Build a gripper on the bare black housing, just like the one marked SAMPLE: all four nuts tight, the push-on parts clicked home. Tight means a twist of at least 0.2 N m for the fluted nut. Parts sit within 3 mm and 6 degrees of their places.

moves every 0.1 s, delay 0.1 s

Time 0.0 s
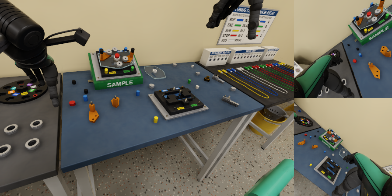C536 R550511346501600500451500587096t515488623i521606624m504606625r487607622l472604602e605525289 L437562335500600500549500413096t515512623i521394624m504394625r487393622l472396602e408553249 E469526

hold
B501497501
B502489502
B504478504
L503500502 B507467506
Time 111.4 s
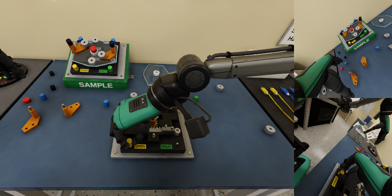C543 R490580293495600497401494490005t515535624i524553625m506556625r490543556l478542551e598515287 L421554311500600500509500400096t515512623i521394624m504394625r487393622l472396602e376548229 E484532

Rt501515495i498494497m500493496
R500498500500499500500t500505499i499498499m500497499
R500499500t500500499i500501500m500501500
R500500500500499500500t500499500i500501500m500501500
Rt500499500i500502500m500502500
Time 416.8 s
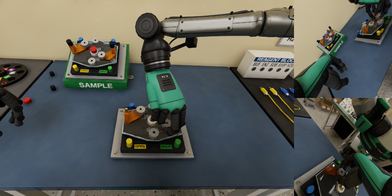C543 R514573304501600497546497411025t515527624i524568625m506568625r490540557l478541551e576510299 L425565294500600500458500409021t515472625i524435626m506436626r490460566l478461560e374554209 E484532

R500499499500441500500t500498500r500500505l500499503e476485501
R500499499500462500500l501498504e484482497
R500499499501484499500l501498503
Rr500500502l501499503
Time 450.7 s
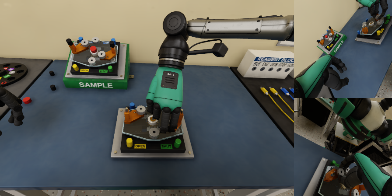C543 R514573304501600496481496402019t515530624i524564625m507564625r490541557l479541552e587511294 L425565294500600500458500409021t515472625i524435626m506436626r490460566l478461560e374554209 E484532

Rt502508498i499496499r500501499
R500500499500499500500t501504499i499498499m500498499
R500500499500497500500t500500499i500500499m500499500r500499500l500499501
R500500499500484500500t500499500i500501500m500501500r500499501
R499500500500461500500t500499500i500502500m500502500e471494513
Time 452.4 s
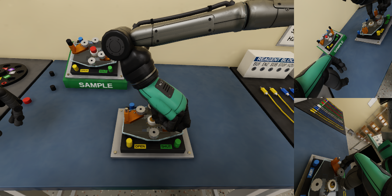C543 R514573304504600498592496462030t515524624i524569625m507569625r490539564l478540558e566505300 L425565294500600500458500409021t515472625i524435626m506436626r490460566l478461560e374555209 E484532

R500500500500502500500t500504500
R500500500500505500500t500503500i500496500
R500500500500510500500t501509498i499497499m500496498r500500499l501500499
R500500500500527500500t502519494i498492498m499492496r500500497l501500497e506501499
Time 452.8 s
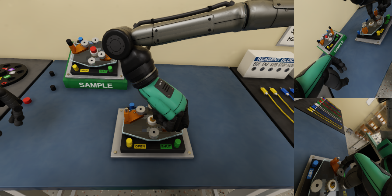C543 R514573304504600498590496458022t515528624i524566625m507565625r490540566l478539560e566505300 L425565294500600500458500409021t515472625i524435626m506436626r490460566l478461560e374555209 E484532

R501500501500545500500t502521493i498491497m499491496
R501499501501557500500t503520493r500500497l501500497e525505495
R502499500500561500500t503521493i499489497m500492497r500500497l501501497
R502499500500563500500t504522492m500491497e542508487
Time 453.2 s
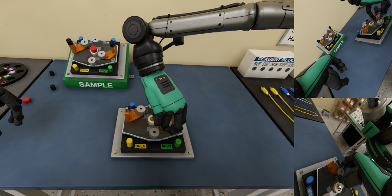C543 R514573304503600498548496412018t514531623i523565625m506563624r490540562l479539556e571506299 L425565294500600500458500409021t515472625i524435626m506436626r490460566l478461560e374554209 E484532

R502499500500560500500t504524491i498487496m500490496r500500497l500500498
R502499499500539500500t505522493i498489497m500491497l500500498e533512488
R502499499499516501500t505519494i498490497m500492497r500501497l500500498
Rt505517495i499491498m500493498l500501498
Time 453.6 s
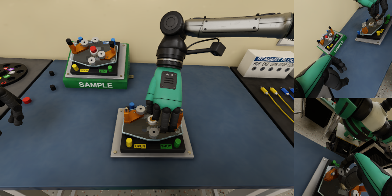C543 R514573304501600496483497402018t513531624i523565625m506563624r491540559l479540553e586510294 L425565294500600500458500409021t515472625i524435626m506436626r490460566l478461560e374555209 E484532

Rt505514496i499493498m500494498
Rt503510498i499495499m500496499
R501500499500498500500t501503499i499498499m500499499
R500500499500493500500t499500500i500500499m500501500r500500501l500499501
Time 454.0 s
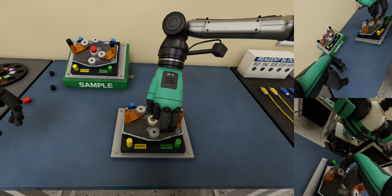C543 R514573304500600496482496402019t514530624i524565625m506563625r491541557l479540552e587511294 L425565294500600500458500409021t515472625i524435626m506436626r490460566l478461560e374555209 E484532

R500500499501475500500t500499500i500501500e481497509
R500500499501456500500t500499500i500502500m500502500
R499501499500444500500t500499499i500503500m500502499e461495515
R499501500500439500500t500498499m500503499e464492511
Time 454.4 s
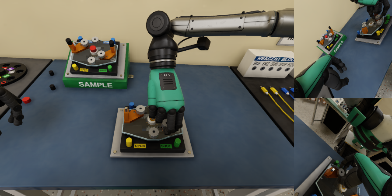C543 R514573303501600497524497403024t513527624i523567625m506565625r491541558l479539553e580510297 L425564294500600500458500409021t515472625i524435626m506436626r490460566l478461560e374554209 E484532

R499500499500437500500i500501500m500502500
R500499499500441500500t500498500r500499502l500500502e476493504
R500500499500461499500t501498501m500501501r499500503l501499502
Rm500501501r499500504l500500504
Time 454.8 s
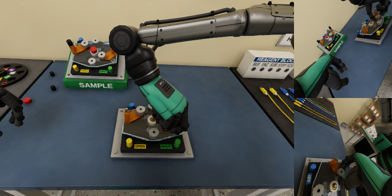C543 R514574304503600498588497452027t513525623i524569625m506568624r491540559l478539554e568508301 L425565294500600500458500409021t515472625i524435626m506436626r490460566l478461560e374554209 E484532

Rr500500502
Rt501500500i500501500m500501500r500500502l500500503
Rt501503500i500499500m500497500r500500504l501500503
R500499499500501500500t501505500i500496500m500495500
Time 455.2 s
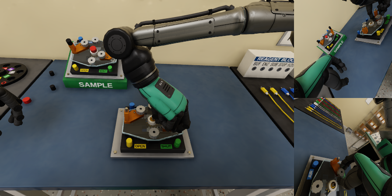C543 R514573304504600498591496458029t514524624i524569625m506569625r490540563l478539558e567507301 L425565294500600500458500409021t515472625i524435626m506436626r490460566l478461560e374555209 E484532

R500500500500502500500i500496500
R500500500500504500500t500503500i500496500
R500500500500509500500t500505499i500499500m500498499
R500500500500521500500t502516495i499494498m500492497r500500497l500500498
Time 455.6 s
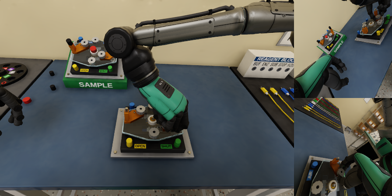C543 R514573304504600498589496454022t515528624i524566625m506565625r490540566l479539560e567507301 L425565294500600500458500409021t515472625i524435626m506436626r490460566l478461560e374555209 E484532

R500500501500535500500t503526490i498489496m500488494e512503498
R501500501500548500500t503523492m500489495r500500497l501500497
R502499500500558500500t504521493m500490496r500500497e530505492
R502499500500562500500l501501497
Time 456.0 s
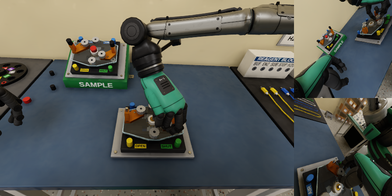C543 R514573304503600497553496415018t514531623i523565625m506563624r490540563l479539557e571509300 L425565294500600500458500409021t515472625i524435626m506436626r490460566l478461560e374554209 E484532

R502499500500559500500t504519494i499491498m499491497r500500497e541503483
R502499499500539500500t504517495i499492498m499492497r500500497l500500498
Rt504516495m500493497l500500498
Rt505514496i499493498m500494498r500501497l500500498
